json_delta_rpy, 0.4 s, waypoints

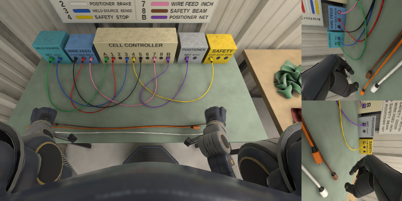R 275 -306 70, 9 -70 -70, 99 13 0, 12, tips 15 28 124, 16 66 126, 6 43 74, -10 40 66, -21 39 59. L 269 481 66, 1 70 -71, -100 1 0, 12, tips 15 -28 124, 15 -66 126, 6 -44 74, -10 -40 66, -22 -39 59. Base. Head 0 63. Camera 93 3 620, 45 0 -89, 0 -100 0

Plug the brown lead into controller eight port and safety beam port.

{"right": {"position": {"x": 1.8, "y": -2.3, "z": -36.9}, "rotation": {"roll": 0.1, "pitch": 0.1, "yaw": 0.5}, "thumb": {"thumb_x": 0.6, "thumb_y": 0.4, "thumb_z": -0.1}, "index": {"index_x": -0.1, "index_y": -0.3, "index_z": 0.0}, "middle": {"middle_x": -0.1, "middle_y": 0.1, "middle_z": 0.2}, "little": {"little_x": 0.1, "little_y": 0.0, "little_z": -0.6}}, "left": {"position": {"x": 18.2, "y": 39.7, "z": -41.1}, "rotation": {"roll": 0.1, "pitch": 0.1, "yaw": -0.2}, "thumb": {"thumb_x": 0.2, "thumb_y": 0.5, "thumb_z": 0.5}, "index": {"index_x": -0.5, "index_y": 0.3, "index_z": 0.2}, "middle": {"middle_x": -0.3, "middle_y": 0.4, "middle_z": -0.6}, "ring": {"ring_x": -0.1, "ring_y": 0.4, "ring_z": -0.4}, "little": {"little_x": 0.8, "little_y": 0.5, "little_z": 0.0}}}
